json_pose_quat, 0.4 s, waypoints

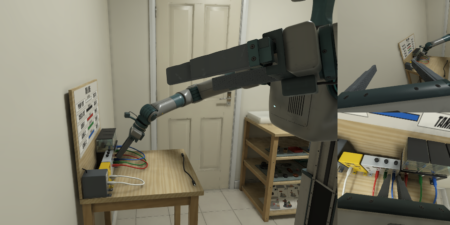R 721 -394 921, 58 -1 -81, -1 -100 1, 22. L 513 299 1349, 69 -68 -23, -72 -68 -16, 128. Base. Camera 613 656 1380, -13 -96 -23, -99 13 0
{"right": {"position": [0.721, -0.394, 0.921], "rotation": [0.005, 0.952, -0.006, 0.305], "gripper": 0.022}, "left": {"position": [0.513, 0.299, 1.349], "rotation": [0.186, 0.700, -0.357, 0.591], "gripper": 0.128}, "base": [0.000, 0.000, 0.000]}

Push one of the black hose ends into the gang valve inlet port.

{"right": {"position": [0.641, -0.405, 0.951], "rotation": [0.055, 0.936, -0.171, 0.302]}, "left": {"position": [0.512, 0.299, 1.349], "rotation": [0.186, 0.699, -0.357, 0.591]}}
